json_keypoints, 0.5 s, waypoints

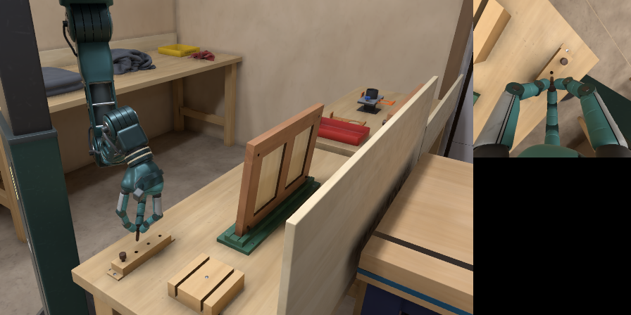R 29 -365 881, -18 -2 -98, -50 86 8, 9, tips 0 -13 152, 11 6 152, -11 6 152. Base. Camera -242 -1106 1422, 54 73 -43, 81 -58 3
{"arm": {"points": [50.6, -363.1, 999.1, 35.9, -377.7, 880.0, 21.5, -352.9, 882.2], "thumb": [0.0, -13.0, 151.6], "index": [10.7, 6.2, 151.9], "middle": [-11.1, 6.4, 152.2]}, "base": [0.0, 0.0, 0.000]}

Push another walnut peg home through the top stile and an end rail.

{"arm": {"points": [116.3, -345.4, 1004.0, 74.2, -381.4, 894.9, 38.3, -352.7, 910.0], "thumb": [0.0, 14.6, 132.7], "index": [-23.3, -13.8, 120.7], "middle": [23.6, -13.7, 120.8]}}
